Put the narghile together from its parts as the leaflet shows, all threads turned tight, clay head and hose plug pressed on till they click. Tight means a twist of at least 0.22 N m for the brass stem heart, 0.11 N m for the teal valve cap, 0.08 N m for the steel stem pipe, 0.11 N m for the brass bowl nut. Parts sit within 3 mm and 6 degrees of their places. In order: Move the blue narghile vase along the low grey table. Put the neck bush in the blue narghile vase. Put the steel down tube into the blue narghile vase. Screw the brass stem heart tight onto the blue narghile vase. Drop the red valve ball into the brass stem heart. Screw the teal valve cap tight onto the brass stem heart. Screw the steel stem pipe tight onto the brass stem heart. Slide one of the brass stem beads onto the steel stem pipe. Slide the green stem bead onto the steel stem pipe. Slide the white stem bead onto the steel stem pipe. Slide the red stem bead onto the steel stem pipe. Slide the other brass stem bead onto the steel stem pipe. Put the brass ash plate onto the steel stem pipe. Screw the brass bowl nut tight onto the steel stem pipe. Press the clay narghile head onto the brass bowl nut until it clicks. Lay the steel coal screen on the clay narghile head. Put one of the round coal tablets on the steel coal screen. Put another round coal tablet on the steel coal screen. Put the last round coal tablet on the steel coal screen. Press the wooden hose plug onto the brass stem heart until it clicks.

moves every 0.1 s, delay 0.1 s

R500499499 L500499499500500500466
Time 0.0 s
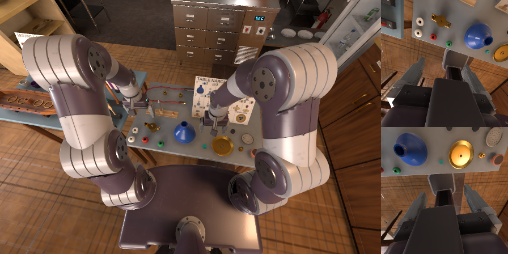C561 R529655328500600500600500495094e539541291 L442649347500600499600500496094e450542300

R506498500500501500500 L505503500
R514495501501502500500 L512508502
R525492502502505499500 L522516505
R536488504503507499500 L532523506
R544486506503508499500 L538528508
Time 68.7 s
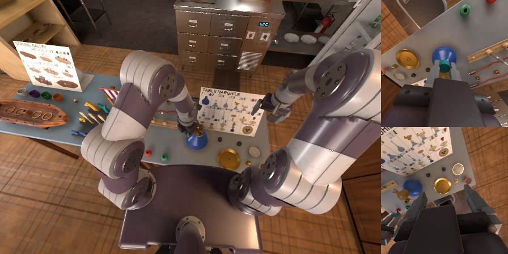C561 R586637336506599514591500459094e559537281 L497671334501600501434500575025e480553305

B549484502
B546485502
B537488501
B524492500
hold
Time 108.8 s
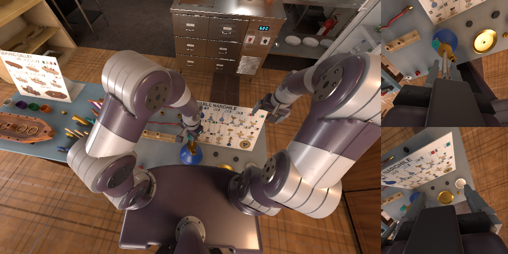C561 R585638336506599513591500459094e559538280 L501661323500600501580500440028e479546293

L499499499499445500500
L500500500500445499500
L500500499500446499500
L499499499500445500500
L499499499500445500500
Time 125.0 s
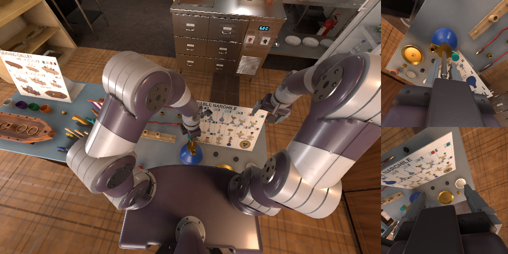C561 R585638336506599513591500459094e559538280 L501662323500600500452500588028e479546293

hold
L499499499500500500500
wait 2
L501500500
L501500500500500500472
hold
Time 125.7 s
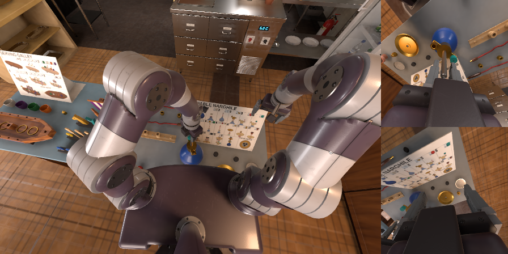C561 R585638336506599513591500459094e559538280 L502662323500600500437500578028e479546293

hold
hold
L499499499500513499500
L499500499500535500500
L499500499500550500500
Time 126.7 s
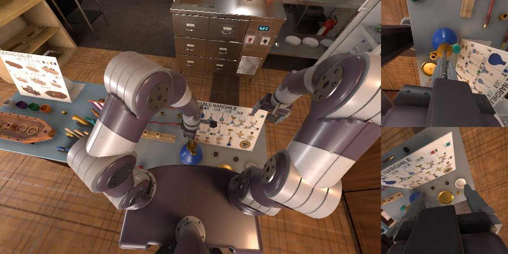C561 R585638336506599513591500459094e559538280 L502662323500600500547500588013e479546293

L499501499500555500500
L499501500500555500500
L499501500500555500500
L499501499501554499500
L499501499501555499500
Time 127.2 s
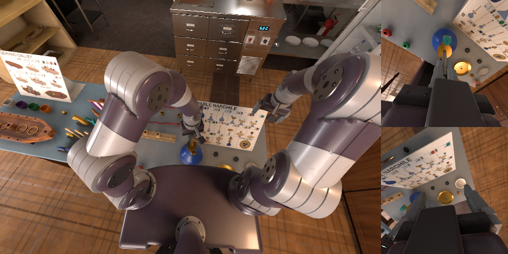C561 R585638336506599513591500459094e559538280 L502662323499600500599501514013e479547293

L499501500500555500500
L499501499501555500500
L499501499501555500500
L499501500500555500500
Re500501500 L499501499500555500500e502498503
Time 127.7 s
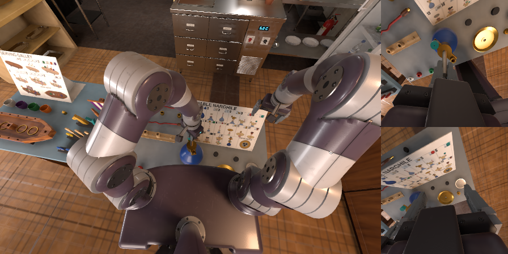C561 R585638336506599513591500459094e559538280 L502662323500600500554500416013e479547293

L499501499501556500500
L499501500500555500500
L499501499500555500500
L499501499501555500500
L499501499501555500500
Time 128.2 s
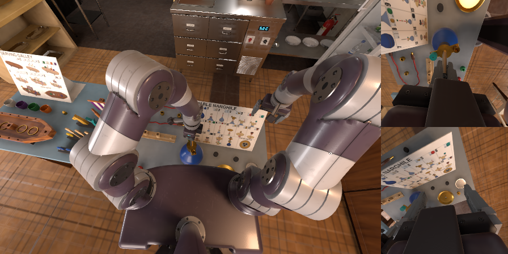C561 R585638336506599513591500459094e559538280 L502662323500600500453500412013e480546294

L499501499500554500500
L499501499500555500500
L499501499501554499500
L499501499501555499500
L499501499500555500500
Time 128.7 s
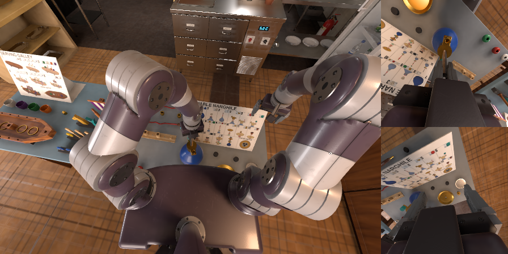C561 R585638336506599513591500459094e559538280 L502662323500600500401500485013e480546294

L499501499500542500500
L499501499500520500500
hold
hold
L499501499500500499515
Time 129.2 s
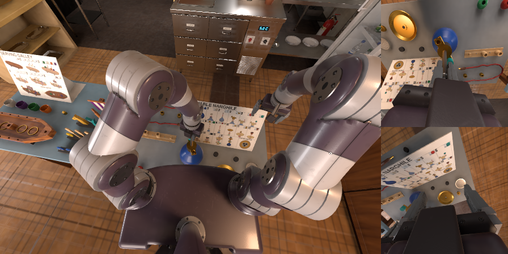C561 R585638336506599513591500459094e559538280 L502662323500600500410500543013e480546294

hold
hold
hold
L499499499501496500500
L499498499500476500500
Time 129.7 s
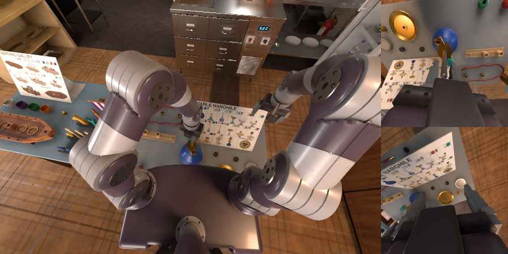C561 R585638336506599513591500459094e559538280 L502663323500600500410500544028e480547294

L498498499500456500500
L498498500500447500500
L499499499500445500500
L499499499499445500500
L499500499499446500500
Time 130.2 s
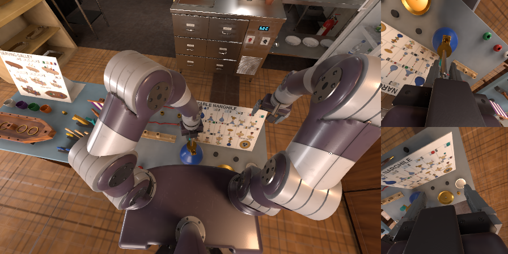C561 R585638336506599513591500459094e559538280 L502662323500600500408500460028e479546294

L499500499500445500500
L499499499500445500500
L500499499500445500500
L500499499500445500500
L499500499500445500500
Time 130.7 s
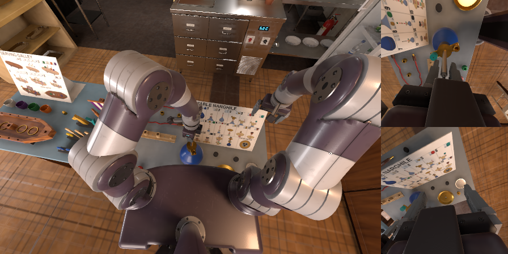C561 R585638336506599513591500459094e559538280 L502662323500600500478500402028e479546293

L499500499499445500500
L499499499499445499500
L499499499500450500500
L499499499500468500500
hold
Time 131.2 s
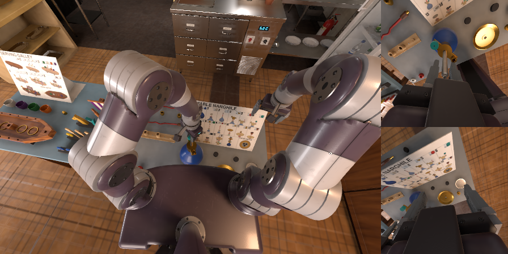C561 R585638336506599513591500459094e559538280 L501662323500600500572500430028e479546293

hold
L499500499500500500500
hold
hold
L500499499
L501499499500500500472
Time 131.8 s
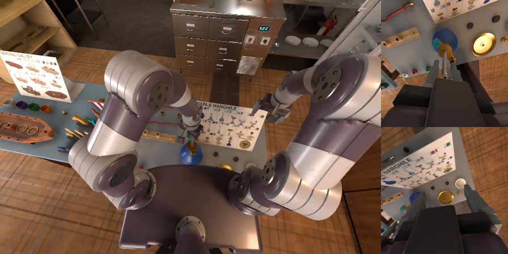C561 R585638336506599513591500459094e559538280 L501662323500600500578500438028e479546294

hold
hold
hold
L499500499500504500500
L499500499500524500500
L499500499500546500500
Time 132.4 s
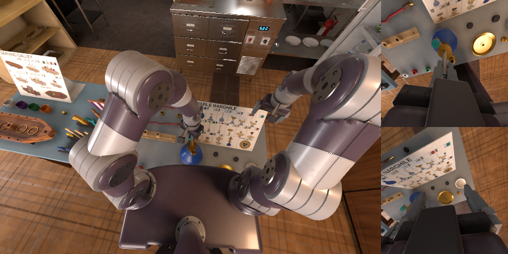C561 R585638336506599513591500459094e559538280 L502662323500600500577500436013e480546294

L499501499500555500500
L500501499501557500500
L500501499501556500500
L500501499500556500500
L500501499500557500500
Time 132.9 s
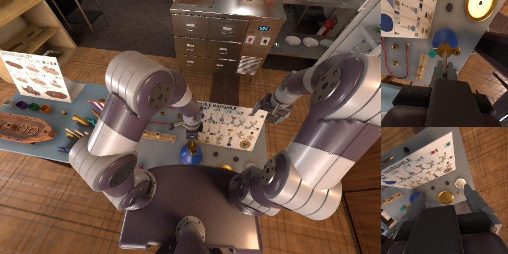C561 R585638336506599513591500459094e559538280 L502662323500600500490500401013e480546294

L499501499500557499500
L499501499500557499500
L500501499501553500500
L499501499501534500500
L499501499
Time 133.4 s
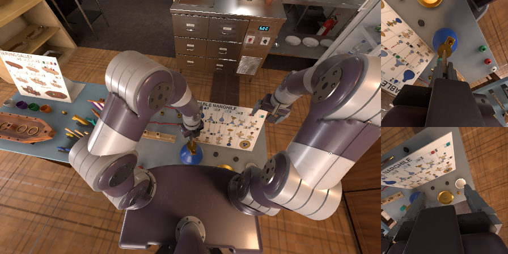C561 R585638336506599513591500459094e559538280 L502662323500600500409500460013e479547294

L499501499500502500500
hold
L499501499500501500515
hold
hold
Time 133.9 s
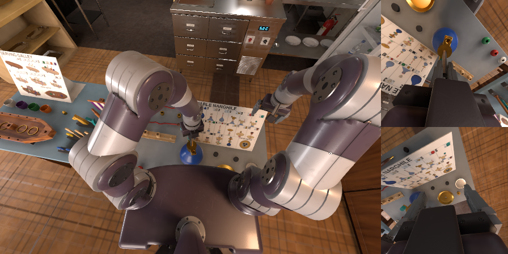C561 R585638336506599513591500459094e559538280 L502663323500600500405500470018e480547294

hold
L499497499
L499487499
L499475499
L500461499
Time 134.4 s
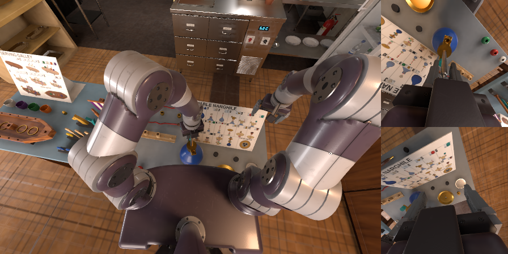C561 R585638336506599513591500459094e559538280 L502661323499600500405500470028e479545292

L497455502500498499521
L487471518503486498500
L476494535506474498500
L470510544507469497500
L468518547508467495500
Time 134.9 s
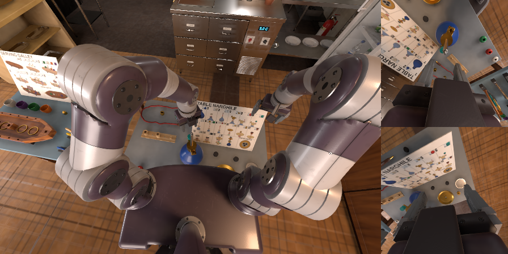C561 R585638336506599513591500459094e559538280 L497646331502600505412504452049e470539287

L467522546508466494500
L468524545508467494500
L468527543508469493500
L470529542508470492500
L470533540507468491500
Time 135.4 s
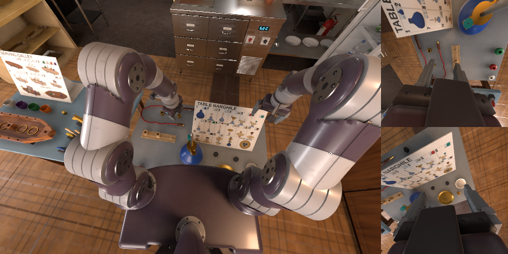C561 R585638336506599513591500459094e559538280 L479660357507597521462522410049e465550306

L471534539507467489500
L472536537508465487500
L472539536508463486500
L474539533507465485500
L475540533507466483500
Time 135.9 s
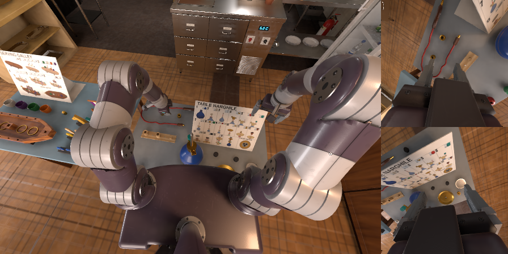C561 R585638335506599513591500459094e559538279 L466678377510593536522533408049e458568316

L476541532507468482500
L477542531506470482500
Re500501501 L478541531505471481500e486560507
Re500500500 L478541530505471480500e486560508
Re500499500 L479538528505474481500e487557506
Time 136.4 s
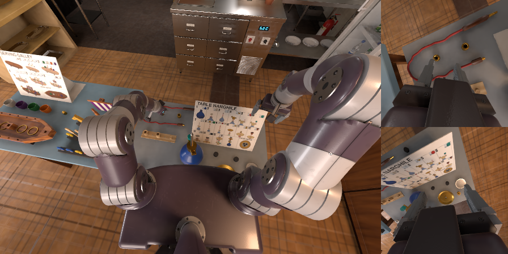C561 R585638335506599513591500459094e559538280 L454700395515585551578522441049e450600319

Re500498501 L482532524505478484500e489550505
Re501498502 L486523517504484488500e492538503
L491514510503490492500
L496506504502495496500
L498502501
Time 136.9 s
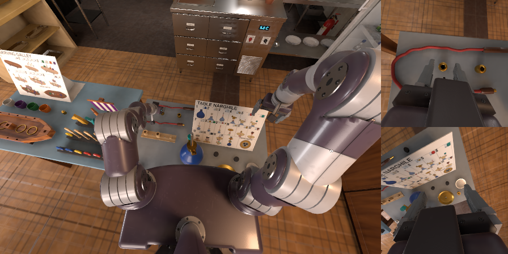C561 R585637335506599513591500459094e559536280 L446715407517577562596500473049e445622322

L499500499500499500500
hold
hold
L501508501
L503518503
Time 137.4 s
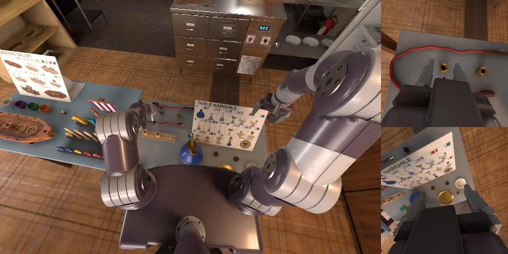C561 R585637335506599513591500459094e559536280 L446716407516577562597500475049e445622323

Re500499501 L503524502e501523505
Re500498501 L502524502e501523504
Re500498501 L501522500e500522503
Re500499501 L501517499501500500460e500517502
L500509499501500500460
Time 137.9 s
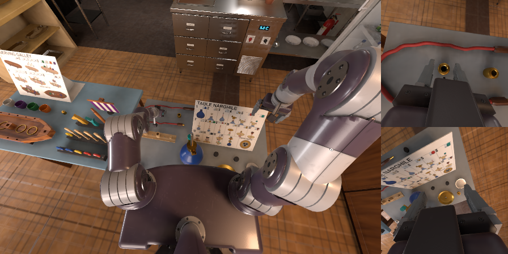C561 R585637335506599513591500459094e559536280 L447728409516577562597500475049e445634325

L500503499500500500465
hold
L500499498
L500489498
L497476497
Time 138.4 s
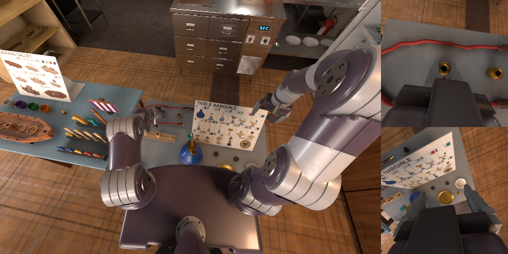C561 R585637335506599513591500459094e560536280 L447730409516577562597500475028e445635325

L489463491500498500500
L479454484500496500500
L472452480499495500500
L469455478499495500500
L467456477499494500500
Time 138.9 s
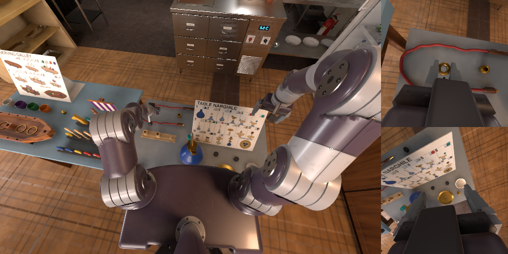C561 R585637335506599513591500459094e560536280 L439710403513576563598500480028e442616320

L466456477499494500500
Re500500500 L466455477499494499500e486453485
Re500501500 L466454476500494499500e487453485
Re500502500 L467455476500494500500e489456483
L467455477499494500500
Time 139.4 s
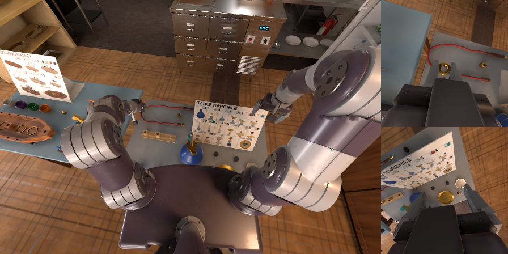C561 R585637335506599513591500459094e560536280 L420687390506576564600500491028e435592310

L466454477499494500500
L467455477500494500500
L469459479500494500500
L474464481500495500500
L481474486500497500500
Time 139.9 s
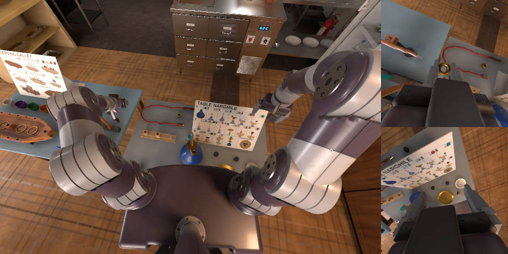C561 R585637336506599513591500459094e560537280 L402662378498576564600500503028e430568298

L488483492500498500500
L494492496
hold
L500498499
hold
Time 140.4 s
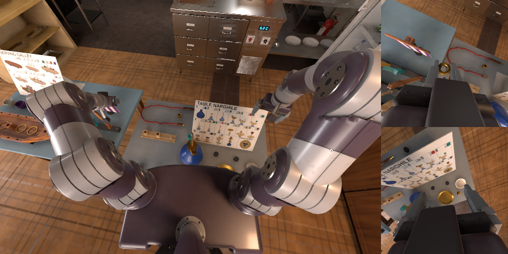C561 R585637336506599513591500459094e560537280 L397656375497577564600500506028e430565296

hold
B494501500
B484502500
B473504500
B462505500
B453506500
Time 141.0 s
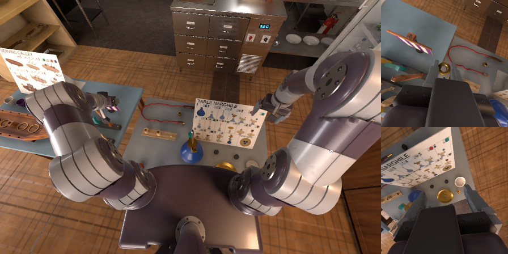C561 R585638334506599512591500459094e559536277 L397656373496577564600500506028e429565294

B446507500
B440509499
B436509499
B435509500
B436509500
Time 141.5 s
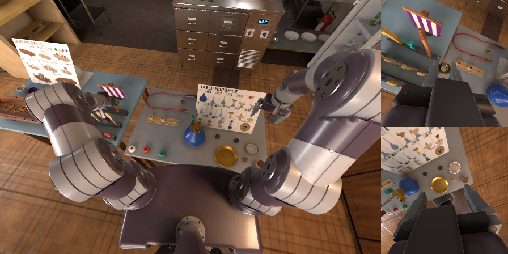C561 R585637335506599513591500459094e559537279 L397656374497577564600500506028e430565295

B438508500
B442508500
B450507500
B458506500
B468504500
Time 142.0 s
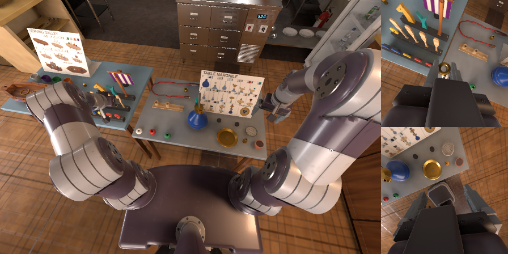C561 R586637336506599513591500459094e560537280 L397656375497576565600500506028e430565296

B479503500
B491501500
hold
hold
hold
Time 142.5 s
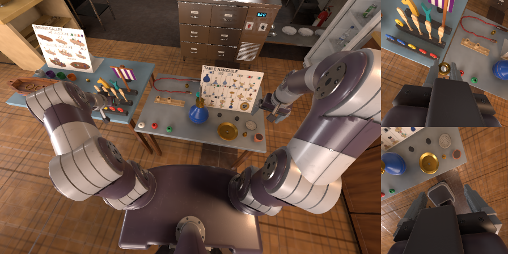C561 R585637336506599513591500459094e560537281 L397656375497576564600500506028e430565297

hold
hold
L506490499
L513480502
L520469504
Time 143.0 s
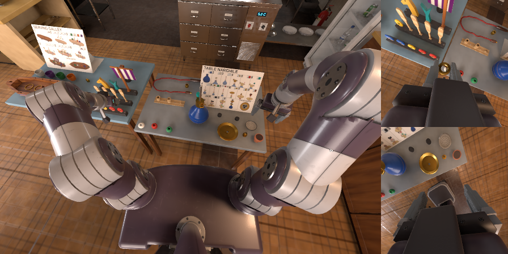C561 R586637336506599513591500459094e560537280 L398654375497576564600500506028e431564296

L526461506
L532457506
L536456507
L540460508
L544464510
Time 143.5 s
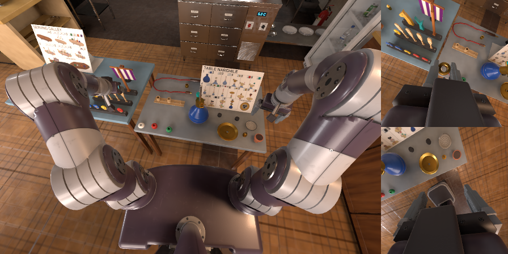C561 R585637336506599513591500459094e560537280 L415632378496576564600500506028e442546291

L548470511
L551477511500501499500
L552484511
L552490511501501499500
L552497512
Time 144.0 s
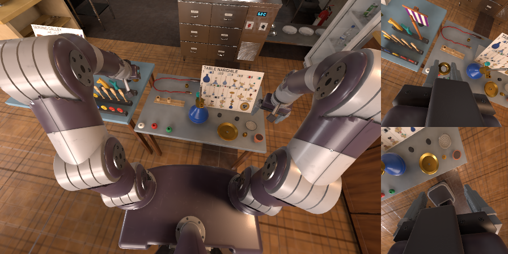C561 R585637336506599513591500459094e559537280 L438621383496577564600500506028e450537291

L554502511500501499500
L555508510
L555513510
L555516510
L554518510
